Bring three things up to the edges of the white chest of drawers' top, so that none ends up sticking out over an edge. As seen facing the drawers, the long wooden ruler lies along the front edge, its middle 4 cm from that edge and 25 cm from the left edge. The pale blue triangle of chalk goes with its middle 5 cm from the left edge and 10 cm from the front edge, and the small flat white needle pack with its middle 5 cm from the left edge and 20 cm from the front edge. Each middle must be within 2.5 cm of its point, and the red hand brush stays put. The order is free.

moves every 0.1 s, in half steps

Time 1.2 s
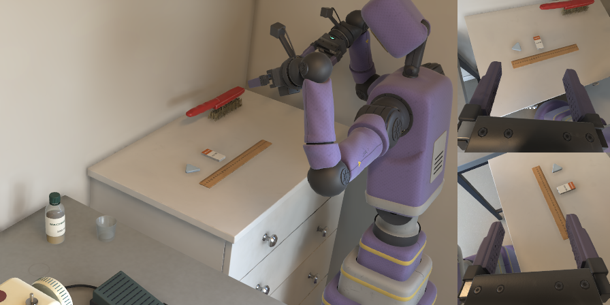C529 R571693712434550444435500576068e623721748 L536674638455552573584497554068e570699583

R503500501500500500486 L503498501
R491508494502498499500
R473520485505496497500
R453536477510494490500
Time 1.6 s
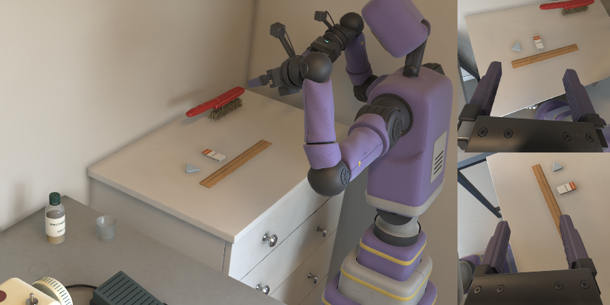C529 R567697709437553444433500574054e621721747 L536674638455552573584497554068e570699583

R438552469515492487500
R434562467519490485500
R436568466522488483500
R438574469524486482500 L506498501
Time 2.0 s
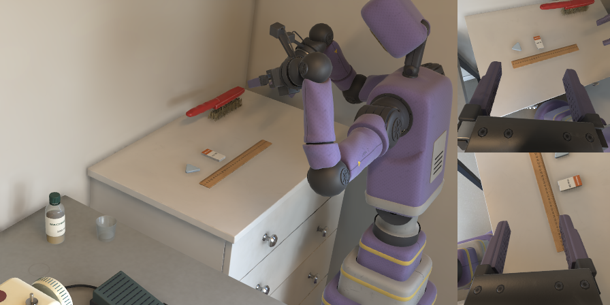C529 R551711702450569447427498568054e612720742 L536674638455552573584497554068e570699583

R441578470523486480500
R445580472523486480500
R449584474524486482500
R455584480522488485500
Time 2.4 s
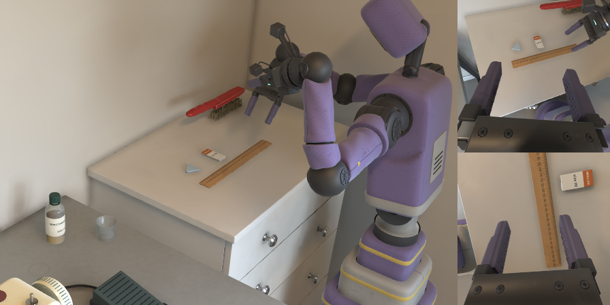C529 R538730696467583456419500559054e603717733 L536674638455552573584497554068e570699583

R464582483518492488500
R475576488513494491500
R483566492508496494500
R492552496
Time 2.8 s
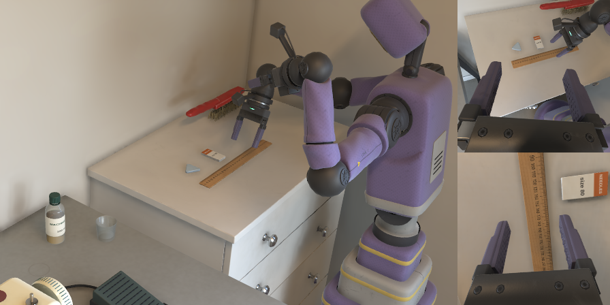C529 R533746693475589462417500556054e598717725 L536674638455552573584497554068e570699583

R496540498
R502526499
R504510499
hold
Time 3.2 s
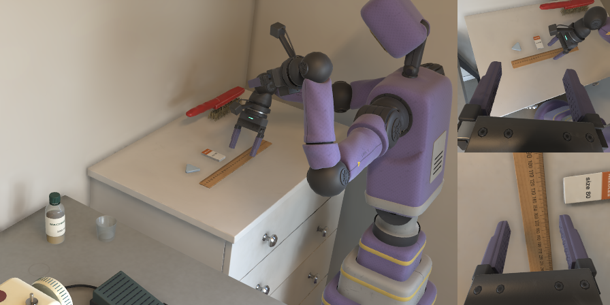C529 R532751693474589462417500556054e599719724 L536674638455552573584497554068e570699583

hold
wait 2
R506496501e496502491
hold
hold
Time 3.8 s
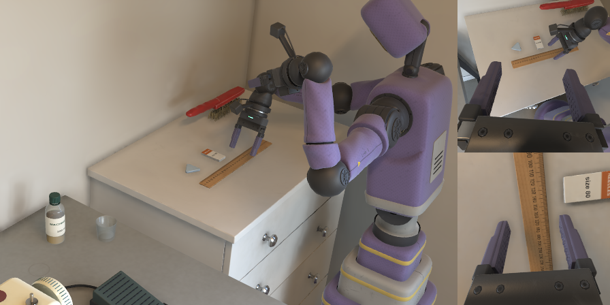C529 R532751693474589462417500556054e599719723 L536674638455552573584497554068e570699583

R506498501
hold
hold
R503506501
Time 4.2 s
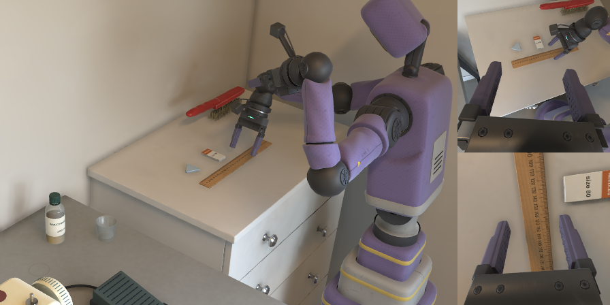C529 R532751693474589462417500556054e599720723 L536674638455552573584497554068e570699583

R503516501
R503518498
R503516498
R504514499
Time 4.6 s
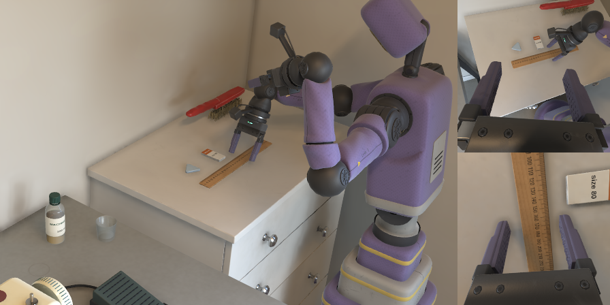C529 R532755693474589462417500556054e599721723 L536674638455552573584497554068e570699583

R506510501
R504508502
R503504501
hold
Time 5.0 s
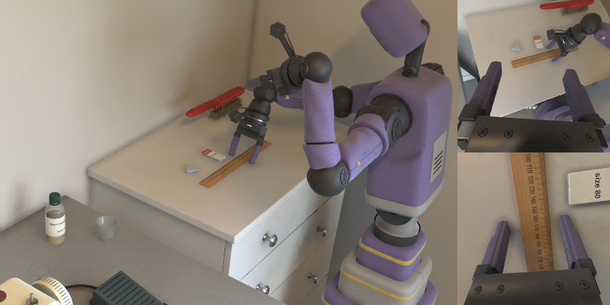C529 R532757693474589462417500556054e600722722 L536674638455552573584497554068e570699583

R504500499
R504500499500500500477
hold
hold
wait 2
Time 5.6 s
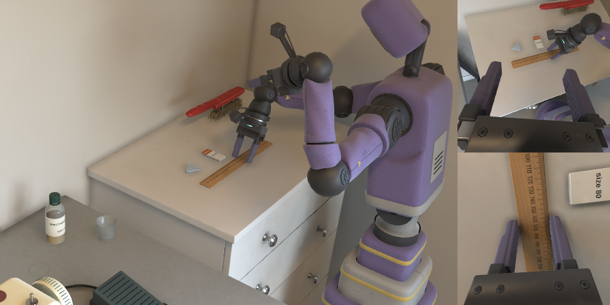C529 R532757693474589462417500556033e600722722 L536674638455552573584497554068e570699583

R503500501500500500495
hold
hold
R503496501
R503488501
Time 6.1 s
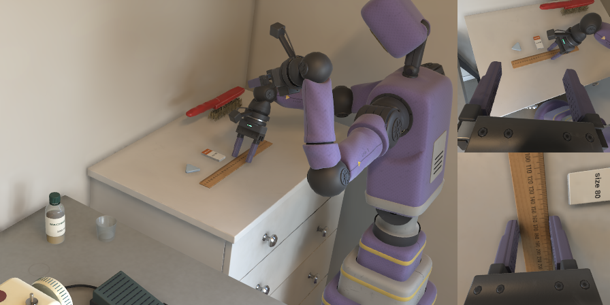C529 R532757693475589462417500556033e599722722 L536674638455552573584497554068e570699583

R504480499
R504474499
R504474499
R506478501
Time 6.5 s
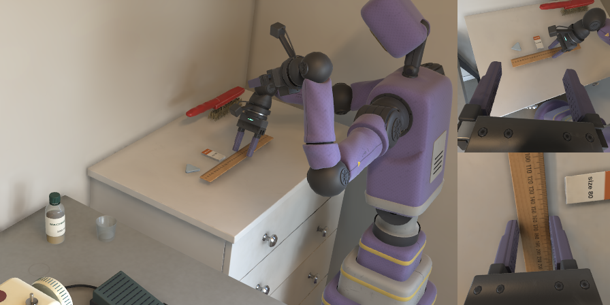C529 R532752693475589462417500556033e599720723 L536674638455552573584497554068e570699583

R504484502
hold
hold
hold
R523496480
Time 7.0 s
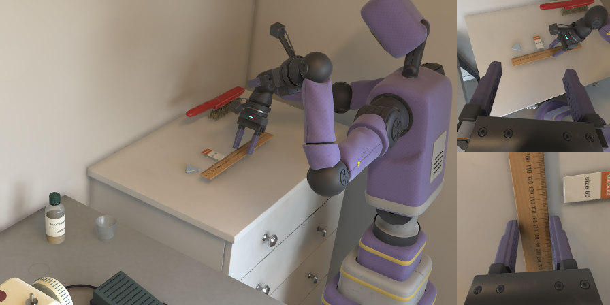C529 R532750693475589462417500556033e599719724 L536674638455552573584497554068e570699583

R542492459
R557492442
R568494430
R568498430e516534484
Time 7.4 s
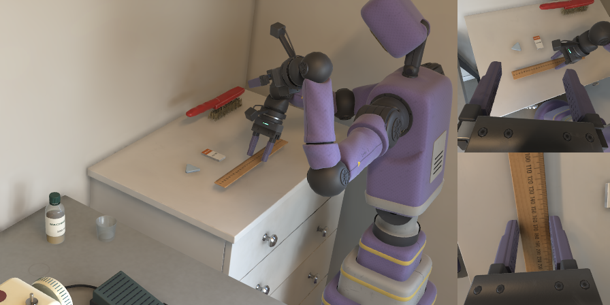C529 R543749681474589462417499556033e603725724 L536674638455552573584497554068e570699583

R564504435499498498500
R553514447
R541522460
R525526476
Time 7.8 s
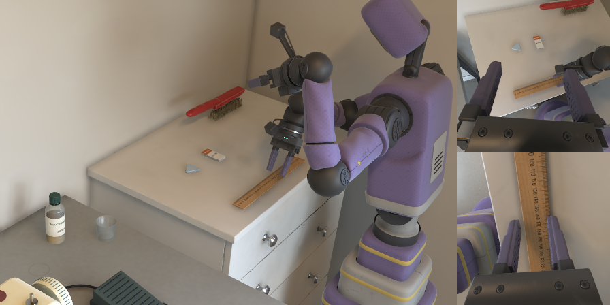C529 R554752669475589462417500555028e606731721 L536674638455552573584497554068e570699583

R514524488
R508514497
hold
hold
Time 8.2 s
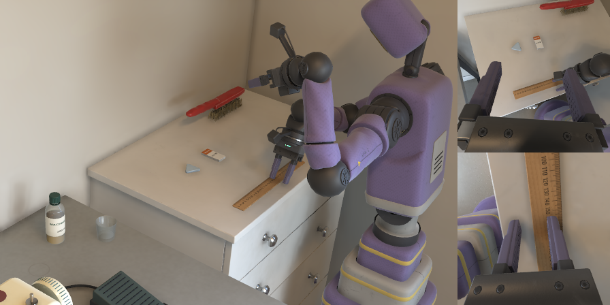C529 R556756668475589462417500555028e607733721 L536674638455552573584497554068e570699583

R500492500500500500526
R494486499
R484488494
R478492493500502500500
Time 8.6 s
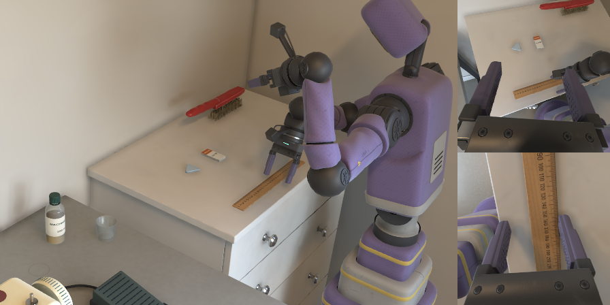C529 R554754667475589462417500555054e605732719 L536674638455552573584497554068e570699583

R479500495
R488510496
R496512498
R500512500
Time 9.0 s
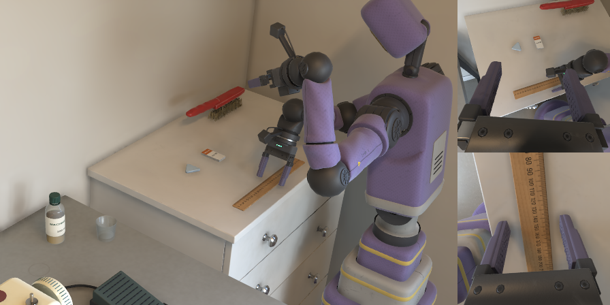C529 R550756666475589462417501556054e604731717 L536674638455552573584497554068e570699583

R503510501
R504508502
hold
R503504501500500500500
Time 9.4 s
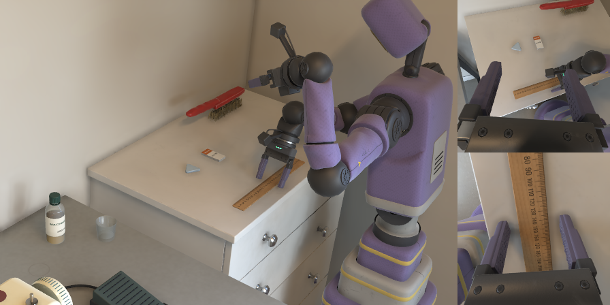C529 R550757666474589462417500556054e604731718 L536674637455552573584497554068e570699583

R503504501500500500476
hold
hold
R503504501
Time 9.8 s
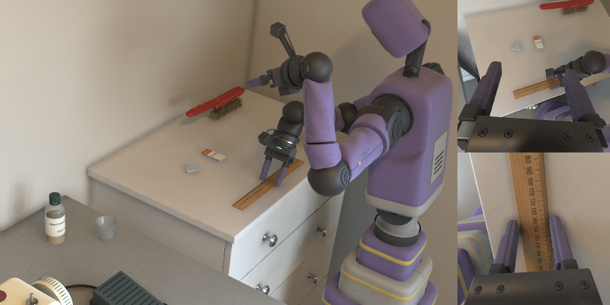C529 R550757666474589462417500556033e604731718 L536674638455552573584497554068e570699583

R503504501500500500494
hold
R503502501
R503496501
R503486501
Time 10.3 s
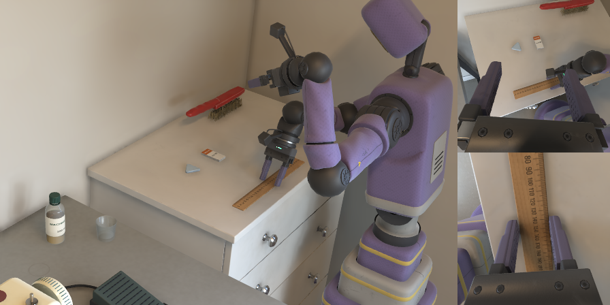C529 R550757666474589462417500556033e604731718 L536674638455552573584497554068e570699583

R504478499
R504482499
R503490501
hold
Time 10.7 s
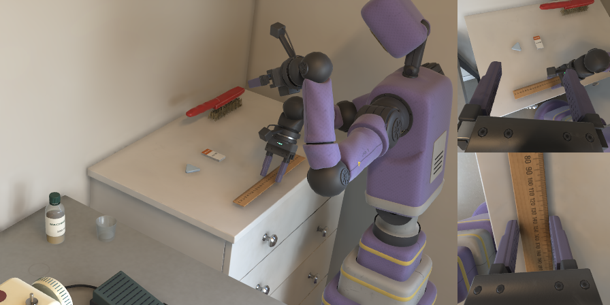C529 R550754666474589462417500556033e603730718 L536674638455552573584497554068e570699583

hold
R513500491
R519504482
R515510487500498500500
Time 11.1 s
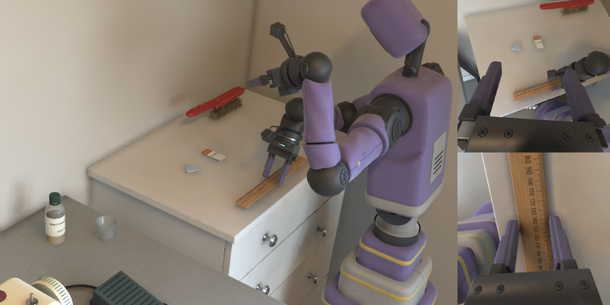C529 R552754664474589462417500556033e604731717 L536674638455552573584497554068e570699583

R508516494
R504514499
R503508501
hold
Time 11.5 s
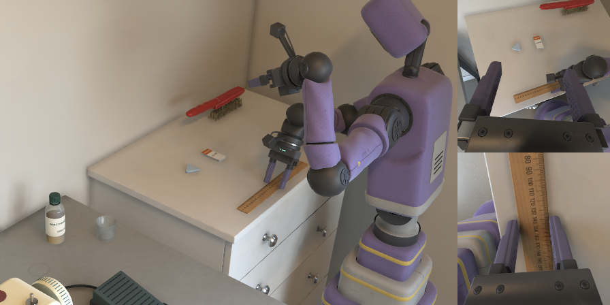C529 R552757663474589461417500555033e605732717 L536674638455552573584497554068e570699583

R503502501
hold
hold
R503498501
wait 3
R503498501500500500516
hold
hold
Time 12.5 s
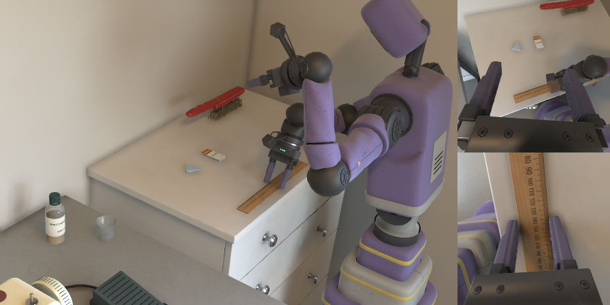C529 R552757663475589461417500555039e605732717 L536674638455552573584497554068e570699583

hold
hold
hold
R504492502
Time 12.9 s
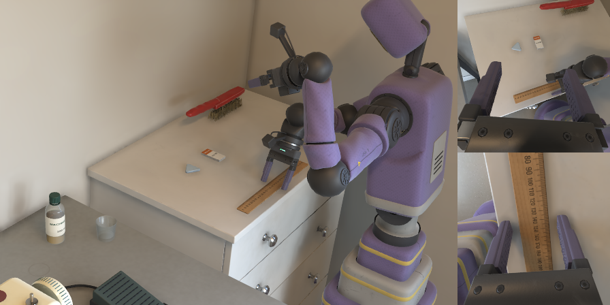C529 R552757663475589462417500555049e605732717 L536674638455552573584497554068e570699583

R505476504
R508458512
R515440529500504500500
R522430550500510500519
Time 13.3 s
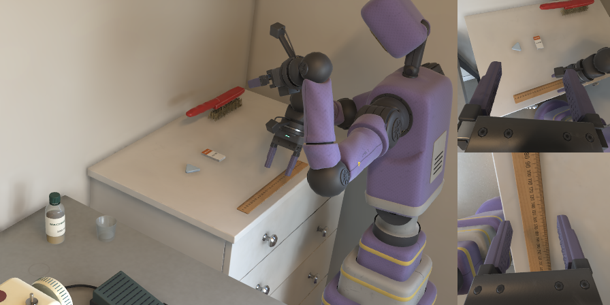C529 R554746668474589462418500557049e603729720 L536674637455552573584497554068e570699583

R528434570500520500500
R532444582500526500500e520480561
R536456589500528500500e529466579
R535466587500528500500e539468575
